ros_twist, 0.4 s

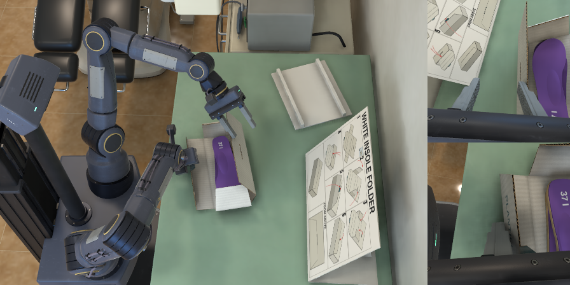R 334 111 19, 12 43 -89, 97 15 21, 0. L 514 141 162, 53 -51 -68, -83 -14 -54, 60. Base. Camera 530 -840 1602, -6 54 -84, 100 3 -5

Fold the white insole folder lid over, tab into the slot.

right_twist: {linear: {x: 0.000, y: 0.000, z: 0.000}, angular: {x: 0.00, y: 0.00, z: 0.00}}
right_gripper: {position: 0.000}
left_twist: {linear: {x: -0.002, y: -0.005, z: -0.039}, angular: {x: -0.07, y: 0.41, z: 0.01}}
left_gripper: {position: 0.067}
cmd_vel: {linear: {x: 0.000, y: 0.000}, angular: {z: 0.000}}
